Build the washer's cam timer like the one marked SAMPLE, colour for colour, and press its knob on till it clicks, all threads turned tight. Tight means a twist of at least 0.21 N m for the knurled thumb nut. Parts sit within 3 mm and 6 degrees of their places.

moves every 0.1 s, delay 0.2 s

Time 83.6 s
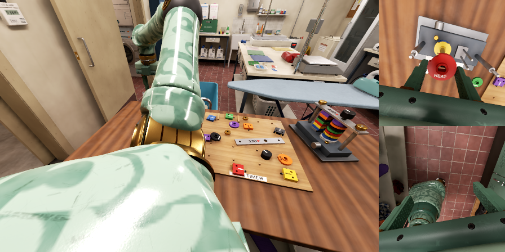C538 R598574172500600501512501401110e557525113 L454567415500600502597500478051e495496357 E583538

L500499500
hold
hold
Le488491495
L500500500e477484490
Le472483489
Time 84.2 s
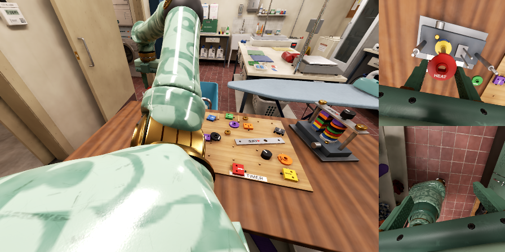C538 R598573172500600501512501401110e557525113 L454566415500600501597501478051e495496357 E583538

Le471486489
Le470490490
L501500500e470493490
Le469496491
Le469499491
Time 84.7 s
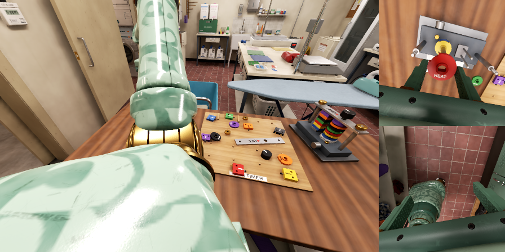C538 R598573172499600501512501401110e557525113 L454566415500600501597501478051e481488352 E583538

Le469502492
Le469505493
Le470508494
L500500500e471511495
Le471513496
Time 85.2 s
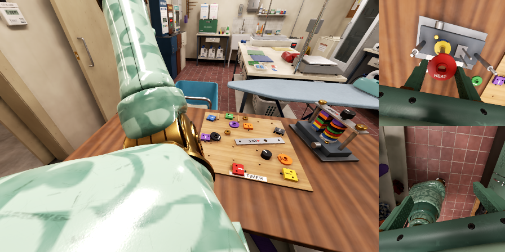C538 R598573172499600501512501401110e557525113 L454566415500600501597500478051e465488347 E583538

Le472516496
Le474519497
Le476521498
L503495499e483515498
L507489498
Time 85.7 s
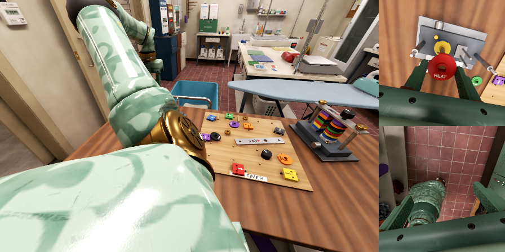C538 R598573172499600501512501401110e557525113 L454566415500600501598500478051e450496344 E583538

L521488494
L541493489500501500500
L555498486
L560499485500501499500
L562500484e511495505
